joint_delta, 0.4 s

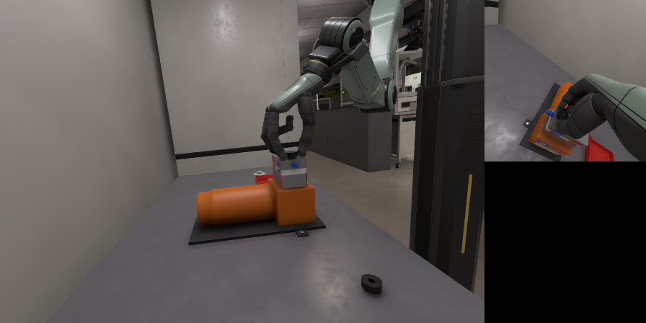R joints -62 16 102 -26 -90 40, 417 467 182, 0 0 -100, 96 27 0, 25, tips 19 34 149, 31 78 150, 8 79 150, -13 49 74. Torso joints 771. Camera 391 964 260, 27 -94 -19, -96 -26 -10

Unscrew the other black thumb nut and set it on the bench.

R452587364369340829498t500503500i500499500m500498500r500499506
